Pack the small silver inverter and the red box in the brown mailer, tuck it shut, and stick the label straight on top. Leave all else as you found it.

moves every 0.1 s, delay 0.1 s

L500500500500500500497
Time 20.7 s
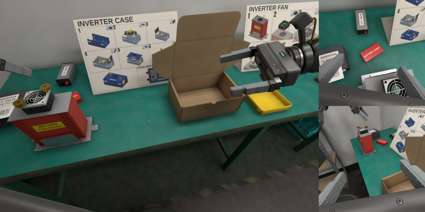C549 R539560329405532507505494600110e637569278 L396563338506579561599505484110e346519257

L491506508500499500500e499502499
L477514521501498500494e497506497
L467521532502497499500e496514502
L465525536502496499496
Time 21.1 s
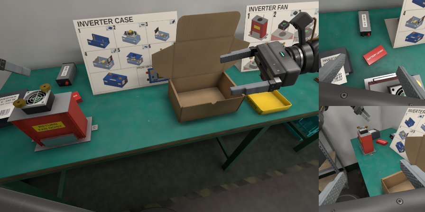C549 R539560329405532507505494600110e637569278 L391566342505579562599505486104e346520257

L470527539502495499500
L476527541503495500495
L485527540503495500500
L493525537503495500500e502517528
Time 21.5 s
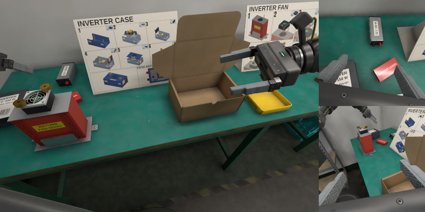C549 R539560329405532507505494600110e637569278 L379578359502577564600504492095e344530263

L498524534503494500495e507495525
L503521533503494500500e513472524
L509519533503495499500e519463529
L515519534503495499496e523469536
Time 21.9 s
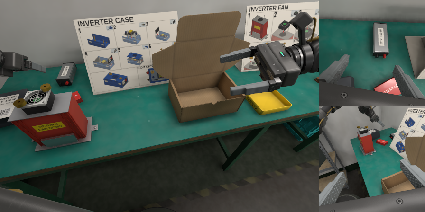C549 R539560329405532507505494600110e637569278 L378587373497575566600503500090e347529274

L519520539504494499500e528477546
L521519544504493498500
L516513548505492498500
L510508545505492498500
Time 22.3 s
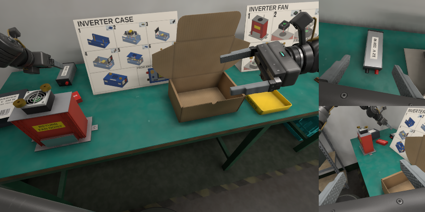C549 R539560329405532507505494600110e637569278 L385595390492572569600502510086e358518292

L505503527
L503500509
hold
L501499500
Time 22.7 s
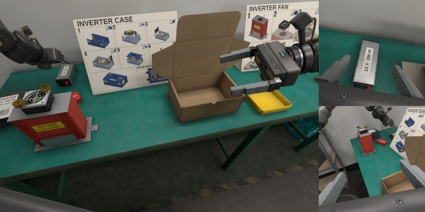C549 R539560329405532507505494600110e637569278 L386596399489570571599500516086e367516303

hold
L498513507
L495529515
L492540520500499500500
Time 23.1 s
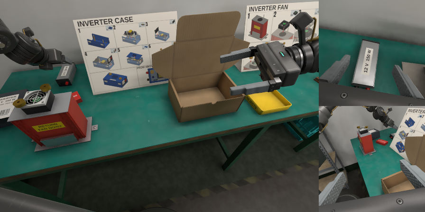C549 R539560329405532507505494600110e637569278 L386600401489570571599500515086e367517304

L493540521
L495535517
L497528513
L499517508
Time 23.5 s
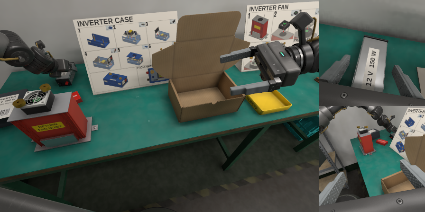C549 R539560329405532507505494600110e637569278 L384614408488570571599500516086e372526313

hold
hold
L500499499500500500460
L500500499500500500460
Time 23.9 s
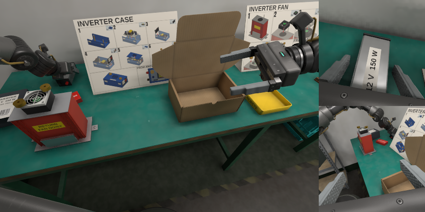C549 R539560329405532507505494600110e637569278 L383618410488569571599500516086e373529316

L500500500500500500460
L500500500500500500460
L500500500500500500460
L500500500500500500490
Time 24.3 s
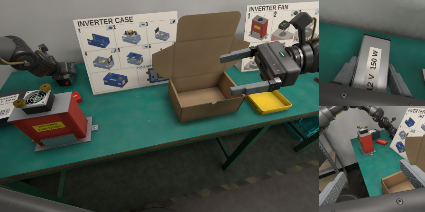C549 R539560329405532507505494600110e637569278 L383618410488569571599500516057e373529316

L500500500500500500490
L500500500500500500490
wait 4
L500499500
R500497500 L500497500
R500493500e500493500 L500493500e499495500
R500489499e500489500 L501488500e499490500
R500485499e500485499 L501483499e500485500
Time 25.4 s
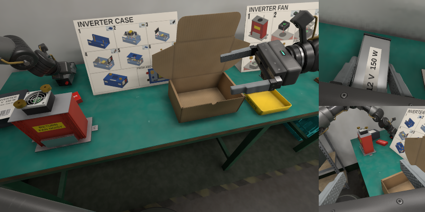C549 R539559329405532507505494600110e637570278 L383618410488570571599500516058e373530316

R501482499e500482500 L500479499e499481499
R501478499e500478500 L500475500e499477499
R500475499e500476500 L500473499e500474499
R500473499e500475501 L501472499e500474498
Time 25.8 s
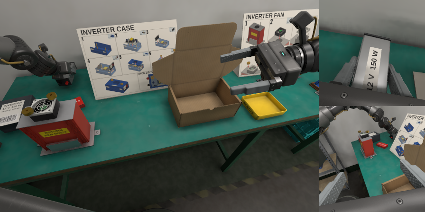C549 R539560329405532507505494600110e637569278 L383618410488570571599500516058e373529316

R501475499e500477501 L501474499e499477499
R501476499e500477500 L500475499e499477499
R500476500e500476500 L500475500e500476499
R500478500e500478500 L500476500e500477500
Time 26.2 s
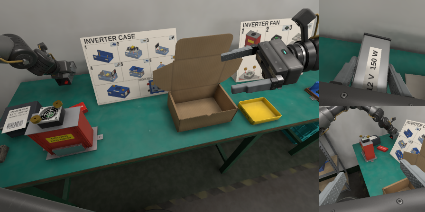C549 R539558328405532507505494600110e637570278 L383617410488570571599500516058e373529315

R500477499e500478500 L500475499e500477500
R500477499e500478500 L501476499e500477499
R500478499e500479500 L501478499e500479500
R501480500e500480500 L500479499e500480500
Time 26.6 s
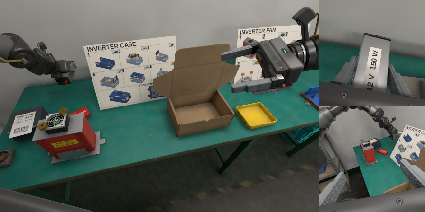C549 R539558328405532507505494600110e637569278 L383616410488570571599500516058e373529315

R501480500e500480500 L500479500e499480500
R500480499e500479499 L500478500e500479500
R500478499e500478500 L500476499e500477500
R500478499e500478500 L501476499e500477500
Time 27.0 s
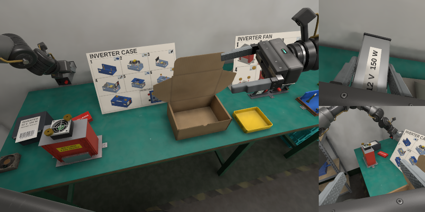C549 R539558329405532507505494600110e637569278 L383617410488570571599500516058e373529315

R501476499e500477500 L501476499e500477499
R501477499e500478500 L500477499e500478499
R500481500e500481500 L500479499e499480500
R500480500e500480500 L500478500e499479500
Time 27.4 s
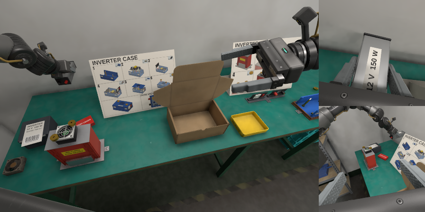C549 R539558329405532507505494600110e637568278 L383616410488570571599500516058e373528315

R500478499e500478500 L500476500e500478500
R501478499e500478500 L501477499e500478500
R501478499e500478500 L501477498e500478500
R500478499e500478500 L501477499e500478500
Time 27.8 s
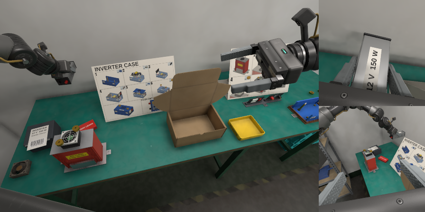C549 R539558329405532507505494600110e637568278 L383616410488570571599500516058e373528315

R500478499e500478500 L500477500e500478500
R500478499e500478500 L500477500e500478500
R501477499e500478500 L500476499e500477499
R501479499e500479500 L501477499e500478499
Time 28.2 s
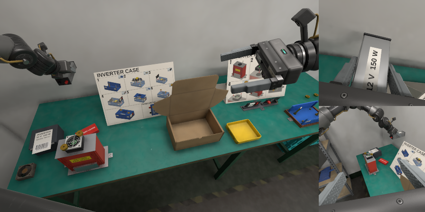C549 R539558329405532507505494600110e637570278 L383617410488570571599500516058e373529315

R501479499e500480500 L501478499e499479500
R500478500e500478500 L500476499e499478500
R500477500e500477500 L500476499e500476499
R500480499e500479500 L500479499e500479500
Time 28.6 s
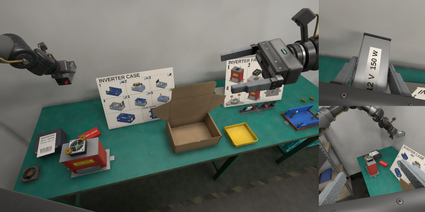C549 R539558329405532507505494600110e637570278 L383616410488570571599500516058e373529315

R501483499e500481499 L501482499e500481501
R501487499e500485498 L500486499e500485501
R500492499e500491499 L500491499e500491501
hold
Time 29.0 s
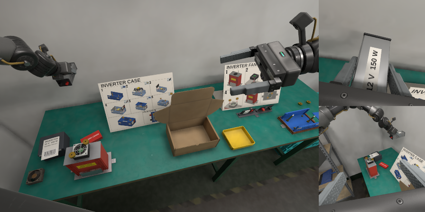C549 R539560329405532507505494600110e637570278 L383619410488570571599500516058e373530316

L501496500
hold
hold
hold
